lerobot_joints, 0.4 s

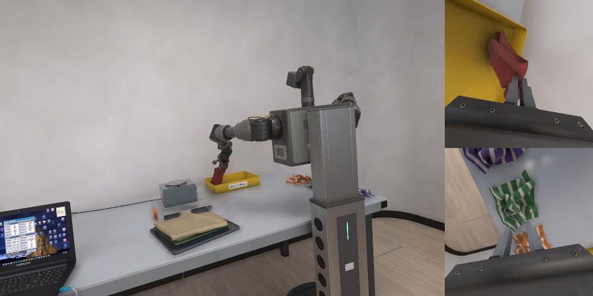R joints 112 44 -120 134 -68 1 -4, 397 -288 192, 0 1 -100, 0 100 1, 30. L joints 90 21 -122 58 -26 -20 44, 834 282 159, 77 6 -63, 63 5 78, 6. Torso joints 760. Base. Camera -1089 790 545, 96 -27 -12, -28 -95 -11
{"right_j1.pos": 112.2, "right_j2.pos": 43.8, "right_j3.pos": -120.3, "right_j4.pos": 133.9, "right_j5.pos": -68.4, "right_j6.pos": 1.4, "right_j7.pos": -4.0, "right_grip.pos": 27, "left_j1.pos": 89.8, "left_j2.pos": 21.2, "left_j3.pos": -122.4, "left_j4.pos": 57.7, "left_j5.pos": -25.7, "left_j6.pos": -20.4, "left_j7.pos": 43.7, "left_grip.pos": 6, "t1.pos": 760.4, "forward.pos": 0.0, "left.pos": 0.0, "turn_left.pos": 0.0}

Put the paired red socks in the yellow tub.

{"right_j1.pos": 112.1, "right_j2.pos": 43.8, "right_j3.pos": -120.3, "right_j4.pos": 133.9, "right_j5.pos": -68.4, "right_j6.pos": 1.4, "right_j7.pos": -4.0, "right_grip.pos": 27, "left_j1.pos": 89.0, "left_j2.pos": 22.3, "left_j3.pos": -121.0, "left_j4.pos": 61.2, "left_j5.pos": -31.4, "left_j6.pos": -18.6, "left_j7.pos": 45.5, "left_grip.pos": 5, "t1.pos": 760.4, "forward.pos": 0.0, "left.pos": 0.0, "turn_left.pos": 0.0}
